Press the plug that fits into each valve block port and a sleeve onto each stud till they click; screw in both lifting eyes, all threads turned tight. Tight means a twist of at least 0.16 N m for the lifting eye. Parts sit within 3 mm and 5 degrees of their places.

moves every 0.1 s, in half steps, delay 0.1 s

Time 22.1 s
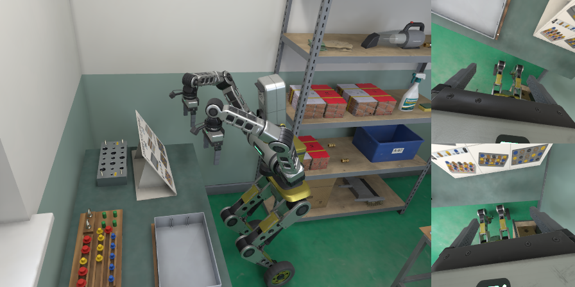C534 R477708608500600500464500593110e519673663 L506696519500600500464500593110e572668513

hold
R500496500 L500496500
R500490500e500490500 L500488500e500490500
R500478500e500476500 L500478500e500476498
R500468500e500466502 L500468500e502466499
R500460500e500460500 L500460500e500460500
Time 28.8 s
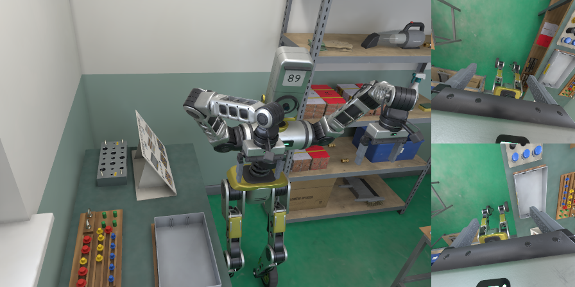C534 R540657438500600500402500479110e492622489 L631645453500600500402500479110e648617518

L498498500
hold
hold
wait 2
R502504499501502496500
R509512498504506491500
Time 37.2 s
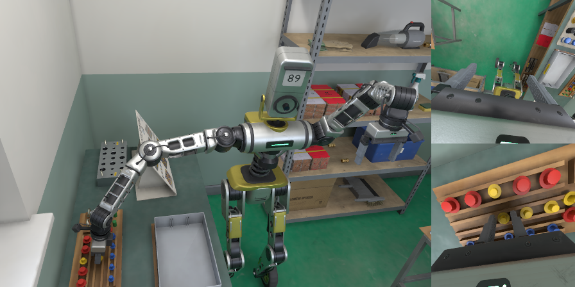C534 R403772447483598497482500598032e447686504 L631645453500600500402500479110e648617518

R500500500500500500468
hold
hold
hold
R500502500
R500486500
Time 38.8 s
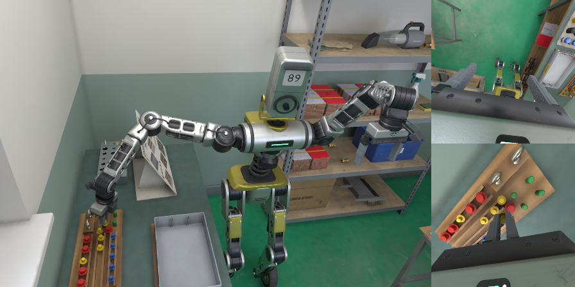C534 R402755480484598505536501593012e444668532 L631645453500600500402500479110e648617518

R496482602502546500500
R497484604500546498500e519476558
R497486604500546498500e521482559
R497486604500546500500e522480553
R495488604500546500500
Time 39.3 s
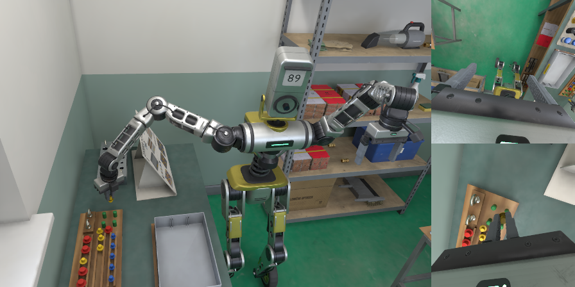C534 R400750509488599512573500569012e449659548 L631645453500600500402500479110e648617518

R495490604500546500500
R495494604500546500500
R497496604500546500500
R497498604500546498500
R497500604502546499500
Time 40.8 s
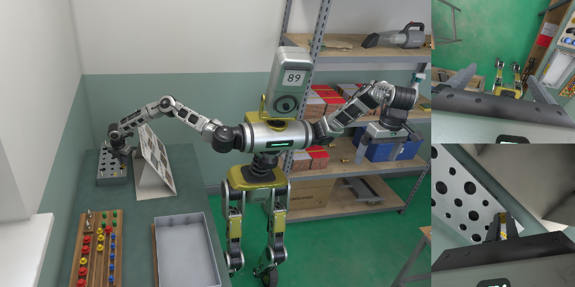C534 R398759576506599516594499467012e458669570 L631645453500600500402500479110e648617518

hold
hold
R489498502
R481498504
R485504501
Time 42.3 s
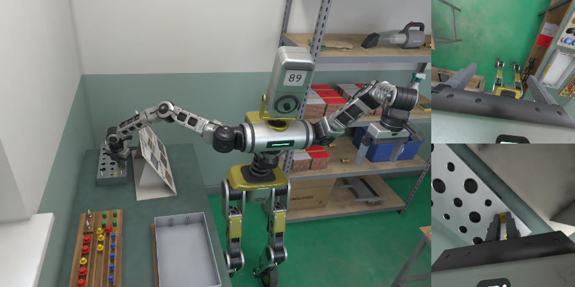C534 R396764577505598517594501466012e455675568 L632645453500600500402500479110e648617518

R499498498
R499496498
hold
hold
R500498500
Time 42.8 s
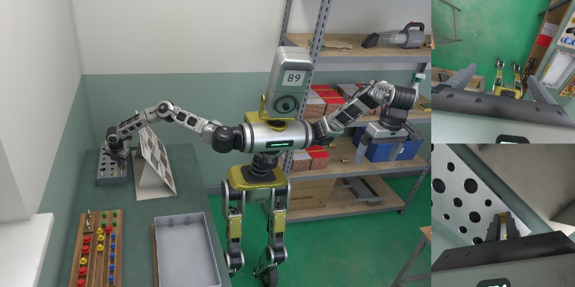C534 R396764577505598517594500466012e456675569 L631645453500600500402500479110e648617518

hold
hold
hold
R500500500
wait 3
R500500500500500500520
hold
hold
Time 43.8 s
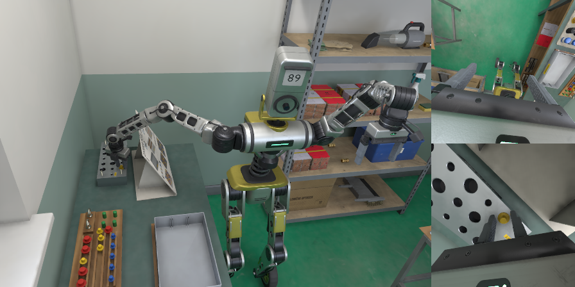C534 R396764577505599516594501467032e456675569 L631645453500600500402500479110e648617518

hold
R500496500
R500482498
R500466492500498500500
R505458472500488498500
R509460447500480498500
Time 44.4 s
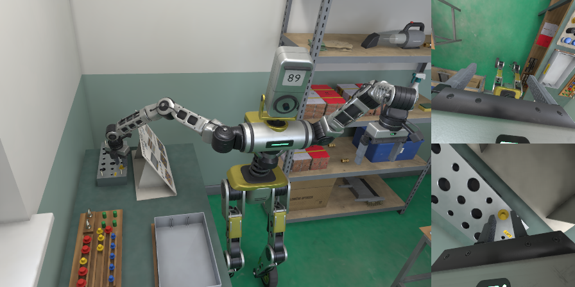C534 R396759576505598517595501468032e456672569 L631645453500600500402500479110e648617518

R512470418500474500500
R514480399500472500500
R516490391500470500500
R516496391498470500500
R516498391498472500500
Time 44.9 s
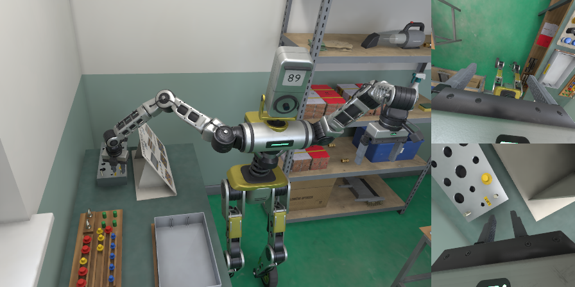C534 R399752551501598518600501494032e456660564 L631645453500600500402500479110e648617518

R517500389500472500500
R517504389500470500500
R517506389500470500500
R516506391500470500500
R518508391500472500500
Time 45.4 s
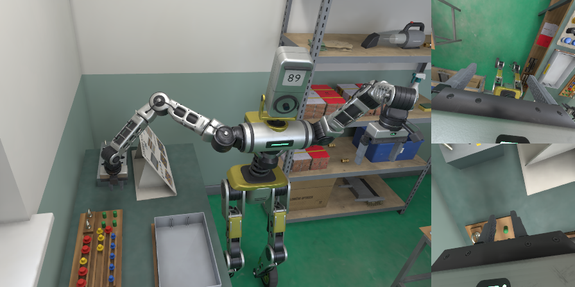C534 R404753520496598517598500522032e451658552 L631645453500600500402500479110e648617518

R517510389498472500500
R517510389498470500500
R516512391500470500500
R516512391500470500500
R517512389500470500500
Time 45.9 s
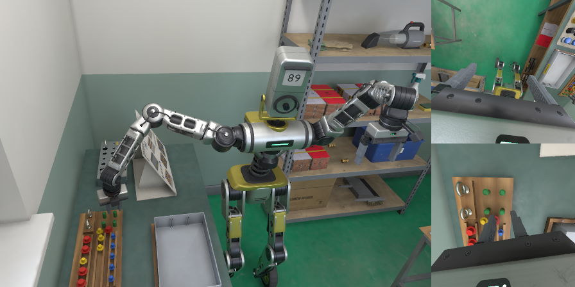C534 R408755493492598516589500545032e445663536 L631645453500600500402500479110e648617518

R517514389500472500500
R516516391500470500500
R516518391500470500500
R516518391500470500500
R516520393498472501500
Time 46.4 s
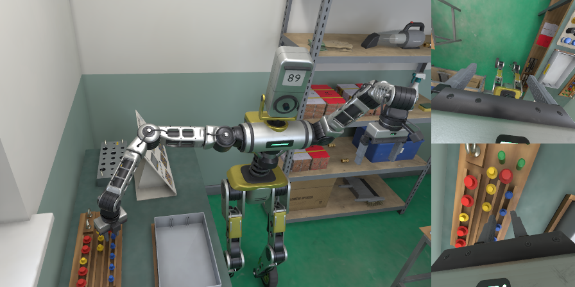C534 R414760460488598513571499571032e444675516 L631645453500600500402500479110e648617518

R514520407498474501500
R513520423500478502500
R507518444500484502500
R505518464500490500500
R502514484
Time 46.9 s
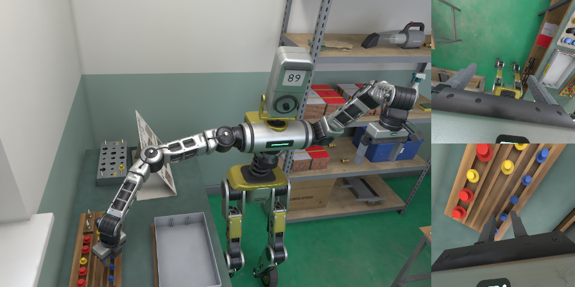C534 R417765439486598510556500583032e449689498 L631645453500600500402500479110e648617518

R501508496
hold
R500502500
hold
hold
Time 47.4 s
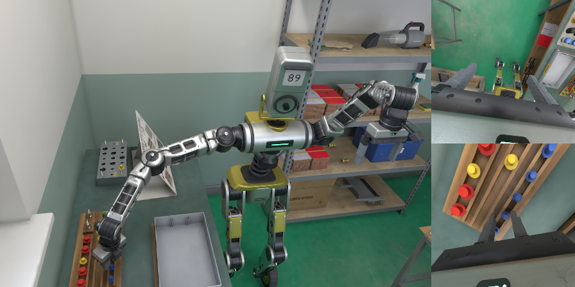C534 R417767437486598510554500584032e451690496 L631645453500600500402500479110e648617518

R503508503
R505516505
R503520505
R501520502
hold
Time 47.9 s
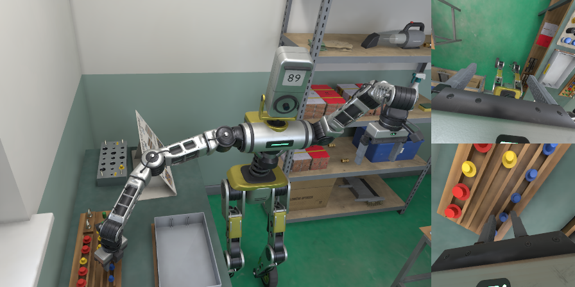C534 R418770438485598510554500584032e451691496 L631645453500600500402500479110e648617518

R500504500
hold
hold
R500500500500500500468
hold
hold
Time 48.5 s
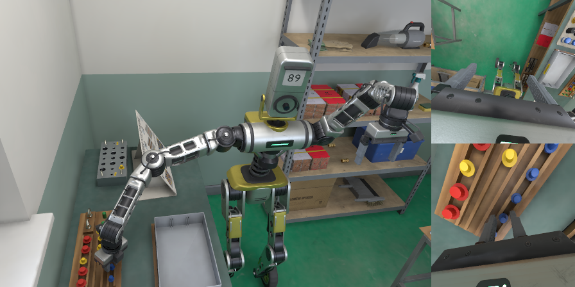C534 R418772438485598510554500584030e451692495 L631645453500600500402500479110e648617518

hold
R500496500
R500482500
R499464504
R493458529500504500500
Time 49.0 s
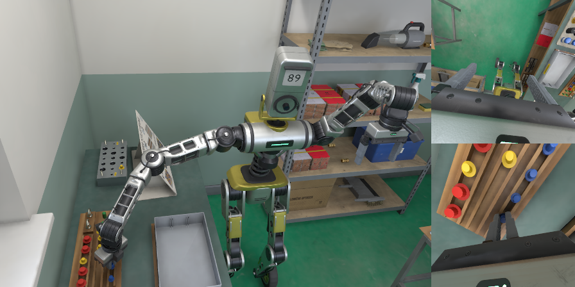C534 R418769438485598510554500584012e451691496 L631645453500600500402500479110e648617518

R485460560500508500500
R479468586498510500500
R476478599500512500500
R474482605500512498500e485446577
R474486605500512498500e493454579
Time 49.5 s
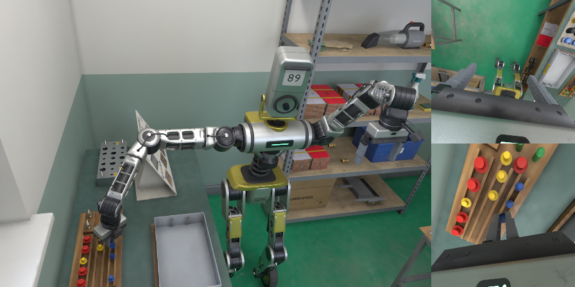C534 R413760458485598510561501579012e444678512 L631645453500600500402500479110e648617518

R474488607500512498500
R474490607502512500500
R474490607500512500500
R474492605500512500500
R472492606500512498500
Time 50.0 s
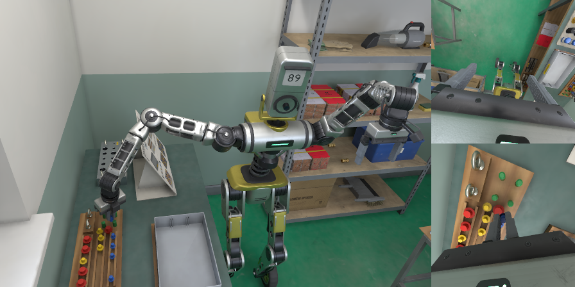C534 R406757488487599512570501572012e444666532 L631645453500600500402500479110e648617518

R472494606500512498500
R473494604500510500500
R474496605502510500500
R474496607502512500500
R474496607500512500500
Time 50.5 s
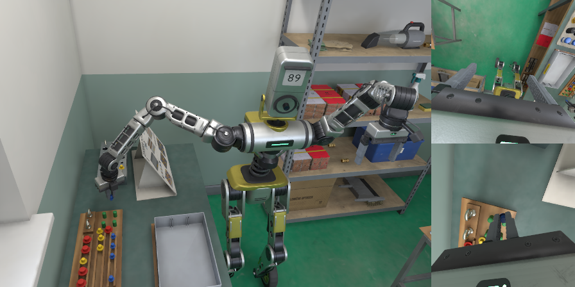C534 R398756517489599513577500564012e448659546 L631645453500600500402500479110e648617518

R474498607500512500500e516510551
R472500606500512500500
R474500607500512500500
R474500607502512500500
R473502604502512500500
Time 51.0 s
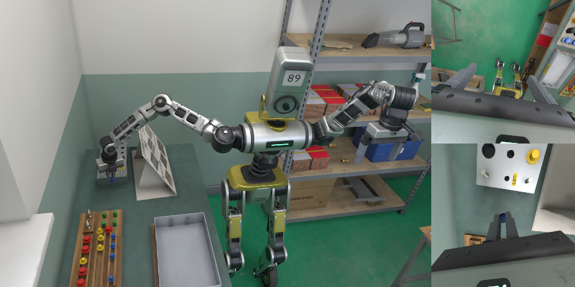C534 R391755546491599514584500554012e453662559 L631645453500600500402500479110e648617518

R473504603500510500500
R477506593500510500500
R481508578502510500500
R486510556501506502500
R491512537
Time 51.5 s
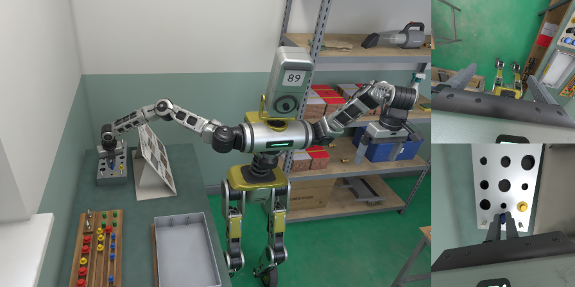C534 R385757569492599515589500546012e454671566 L631645453500600500402500479110e648617518

R493510519500502500500
R497508505
hold
hold
R500500500
hold
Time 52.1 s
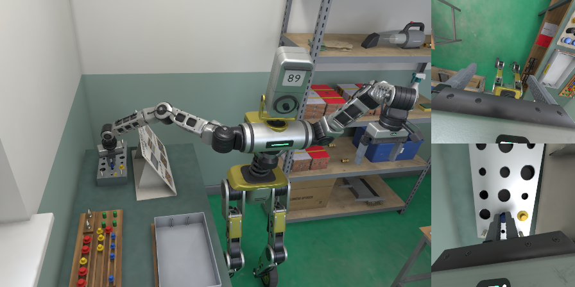C534 R384759575492599515589500545012e454676566 L631645453500600500402500479110e648617518

R500502500
R500508498
R500516498
R500520498
R500520500
R500520500
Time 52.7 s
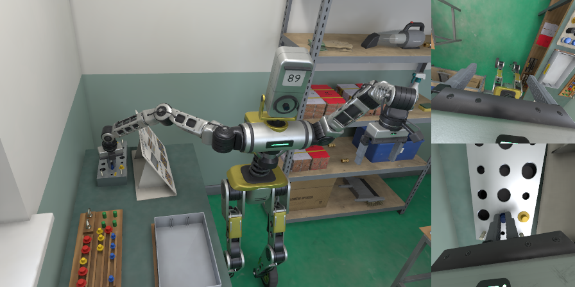C534 R384762574492599515589500545012e454678566 L631645453500600500402500479110e648617518

R500520500
R502518500
hold
R502508499
R502498499
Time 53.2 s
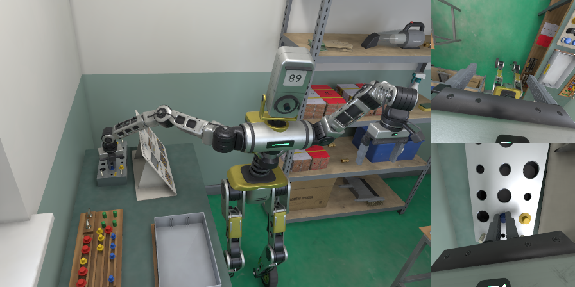C534 R384764575491598515589501545012e453680565 L632645453500600500402500479110e648617518

R502496499
hold
hold
R500498500500500500500
hold
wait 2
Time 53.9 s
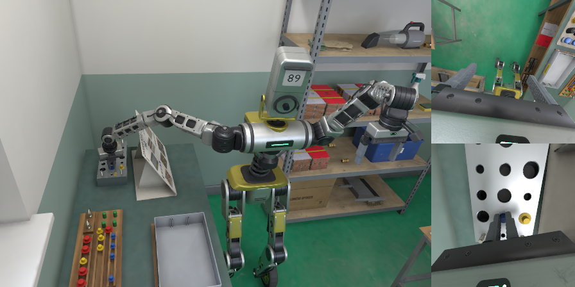C534 R384764575492598515589500545012e454679566 L631645453500600500402500479110e648617518

R502498499500500500520
hold
hold
R500500502
R500494502
R500480500
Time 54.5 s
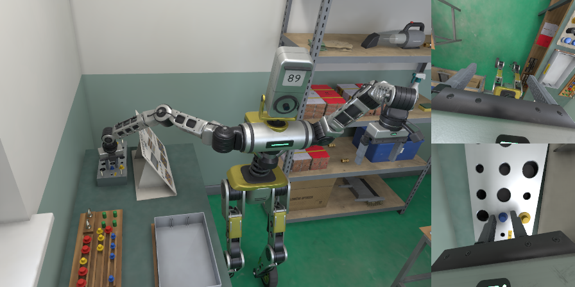C534 R384763574492598515589500545032e454679566 L631645453500600500402500479110e648617518

R501468488502496500500
R503468462504488501500
R504474433505480503500
R506482409505476503500
R507488395507474504500
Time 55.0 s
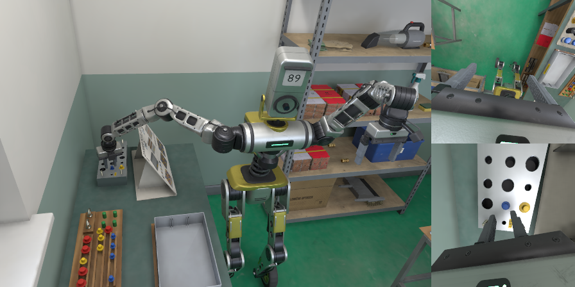C534 R384757569490598517586500550032e454670565 L631645453500600500402500479110e648617518

R506494390507474506500
R508498391505474505500
R508500391505472505500
R506502390505472505500
R507502388505474505500
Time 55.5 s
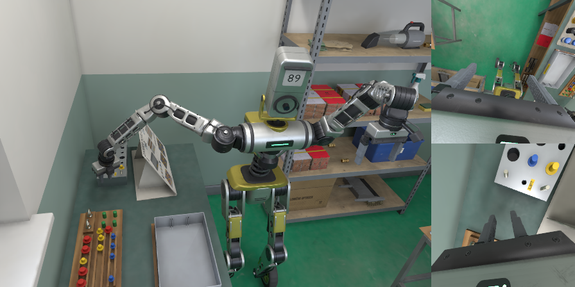C534 R386755537480596519569500572032e451662555 L631645453500600500402500479110e648617518

R507502388504474507500
R506504390504474507500
R506504390504474507500
R507506388504474507500
R507506388504472509500
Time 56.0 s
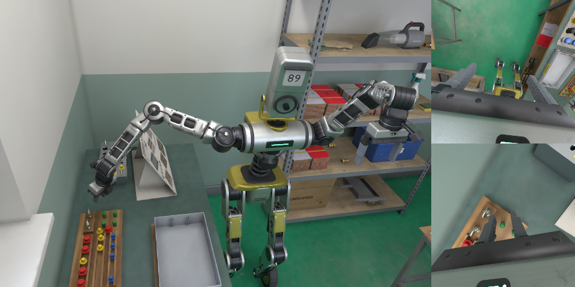C534 R388755506469594517549500587032e446662539 L631645453500600500402500479110e648617518

R507506388502472509500
R506508390502474509500
R505508388502474509500
R507508388502474509500
R507508388502472509500
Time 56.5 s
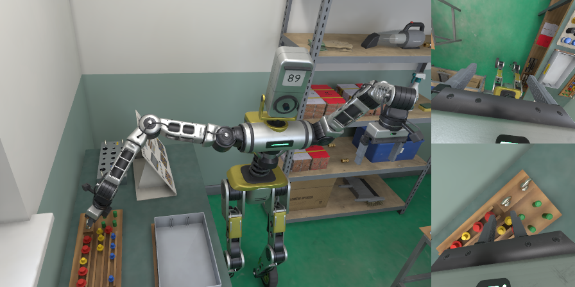C534 R390757476458590511525500597032e444671523 L631645453500600500402500479110e648617518

R507510388500472508500
R507510386500474508500
R507512386500474510500
R507514386500472510500
R508514393498474510500
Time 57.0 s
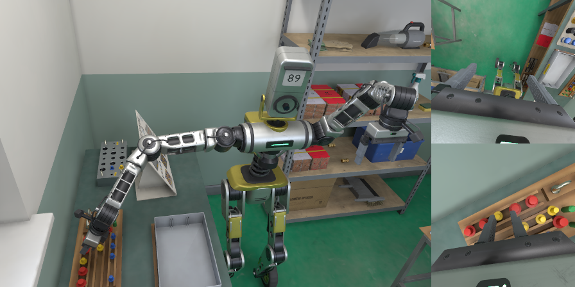C534 R392760445450587500500500600032e446684505 L631645453500600500402500479110e648617518

R507514405498476508500
R504514423498480508500
R503514447499486506500
R500512467499492504500
R499510485
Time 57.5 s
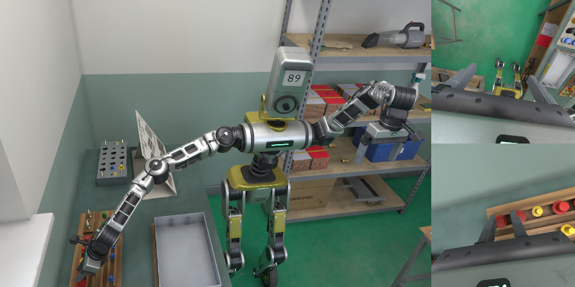C534 R394764423446583490481500598032e456696488 L631645453500600500402500479110e648617518

R499508496
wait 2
R500500500
hold
R502500500
R506502499
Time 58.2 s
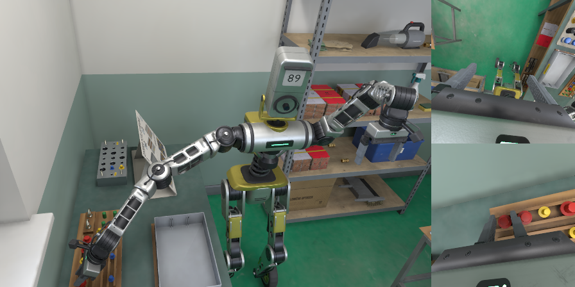C534 R394766420445583489479500598032e458698485 L631645453500600500402500479110e648617518

R508506500
R506512499
R502516500
R500518500
R500516500
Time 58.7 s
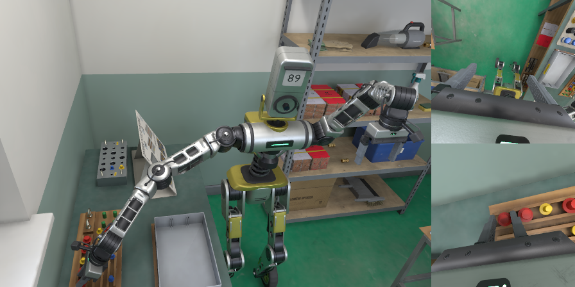C534 R395768420445583489479500598032e458699485 L631645453500600500402500479110e648617518

hold
hold
hold
R500500500498500500468
hold
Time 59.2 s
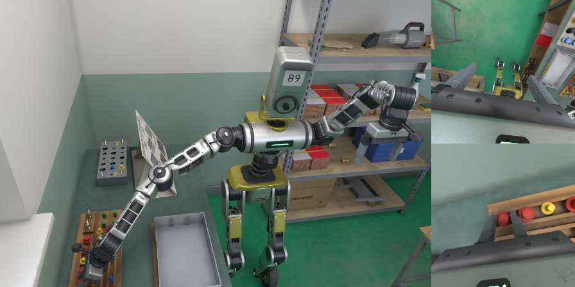C534 R395770420445583488479500598032e459700485 L631645453500600500402500479110e648617518

hold
hold
R500494500
R500476500
R497460512500504500500
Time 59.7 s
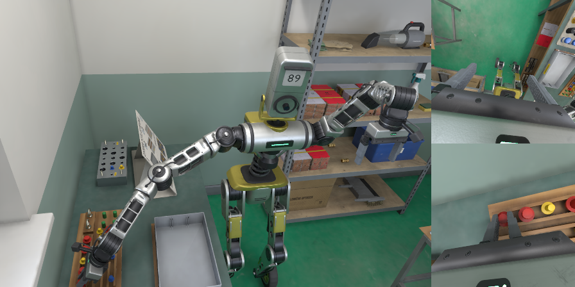C534 R395770420445583488479501598019e459699485 L631645453500600500402500479110e648617518

R492454539500512500500
R487456569500520500500
R483462595500524498500
R484468607500526498500
R483472613502528499500
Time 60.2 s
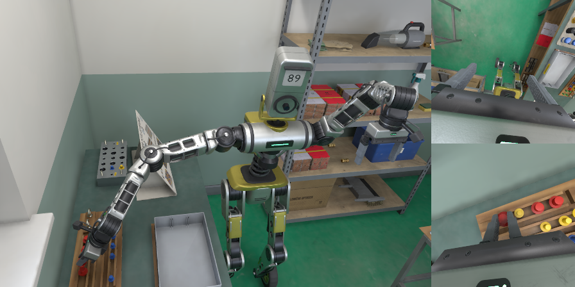C534 R392758436444583496494501600019e449689499 L631645453500600500402500479110e648617518

R483478613502528499500
R483480613500528498500e485452568
R482480615500528500500e490458566
R482482615500528500500e497458565
R482484615500526498500
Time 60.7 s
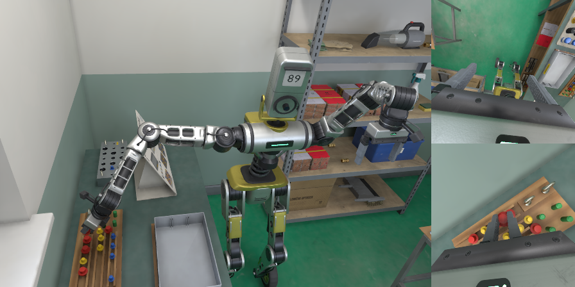C534 R388752464445583509518501598019e444675518 L631645453500600500402500479110e648618518

R483486613500526498500
R483486613500528498500
R483488613500528500500
R483488613502528500500
R483490611502526500500
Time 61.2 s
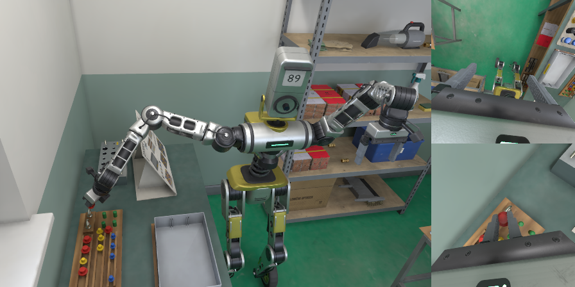C534 R383748498450583524544501590019e445664533 L631645453500600500402500479110e648617518

R485492612500526500500e511484546
R485494614500526500500
R483496613500528498500
R483498611500528498500
R485500612500526500500
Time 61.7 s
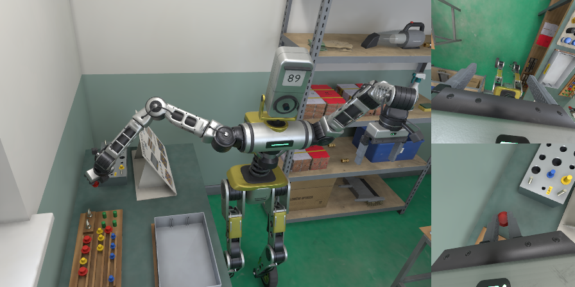C534 R378746529458583537566500575019e448659545 L631645453500600500402500479110e648617518

R485502614500526500500
R485506612500526500500
R484514609500526500500
R486524601502526500500
R489532586502524500500
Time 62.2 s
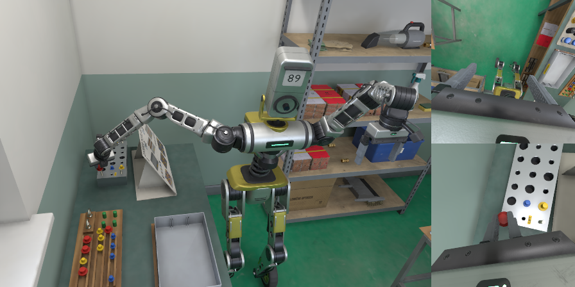C534 R374749560469583546583500556019e449663552 L631645453500600500402500479110e648617518

R493536562500518500500
R496536534500512500500
R496530516
R499520504500502500500
R500510500
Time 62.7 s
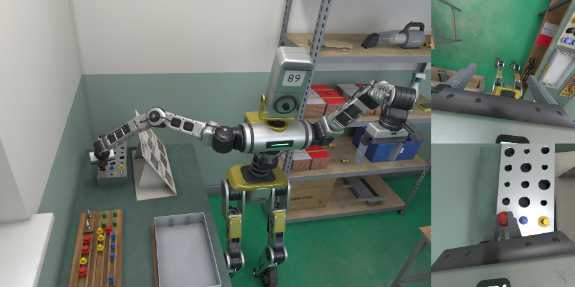C534 R372758572475583549589500546019e448674553 L631645453500600500402500479110e648617518

R500502500
hold
hold
R500508500
R500516500502500500500e501516502
R500520500e503520505
